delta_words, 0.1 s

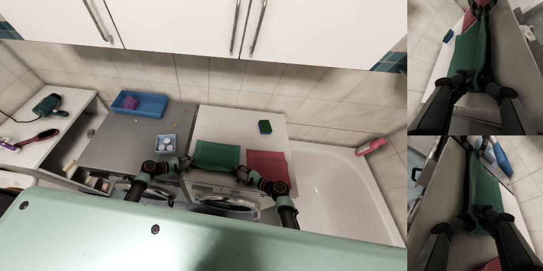R 161 760 266, -67 47 57, 10 -70 70, 0, tips 0 -8 146, 12 3 147, -12 4 148. L -58 758 310, 81 46 35, -10 71 -70, 0, tips 0 7 146, 12 -6 148, -12 -5 147. Base. Head 9 57. Camera 1640, 0 84 54, 100 0 0

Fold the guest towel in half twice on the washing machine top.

R right 1 up 1 tipaway 0t500524486i500483490m500480488 L left 1 away 1 tipaway 0t500474484i500519489m500518490 B500500500 E499500
